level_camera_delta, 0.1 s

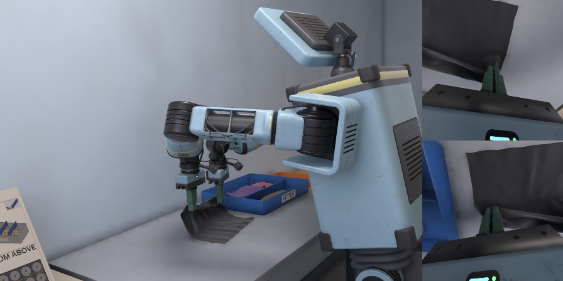R 12 454 1636, 0 100 0, -31 0 -95, 3. L -85 432 1482, 0 100 1, -52 1 -86, 2. Base. Camera 534, -1 14 99, 100 5 0

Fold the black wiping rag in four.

R505496498500500500501 L505496497500499500498 B500500500
